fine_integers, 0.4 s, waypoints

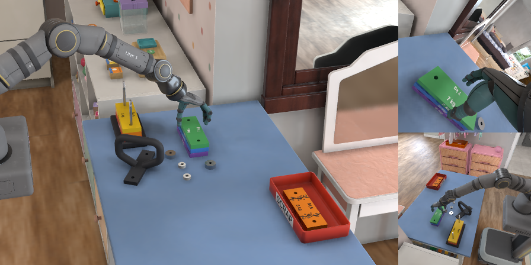R 656 171 75, 0 0 -100, 100 -1 0, 68, tips 12 -1 104, 20 80 106, 5 80 105. Base. Camera 209 -1489 1081, 23 82 -52, 96 -26 2
65598,17050,7479,-22278,-22098,28,6807,1231,-93,10444,1988,7979,10570,516,7968,10543,0,0,0

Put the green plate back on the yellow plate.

65620,17168,5759,-22281,-22099,21,5636,1281,507,10494,1988,7829,10620,516,7618,10543,8,-3,1
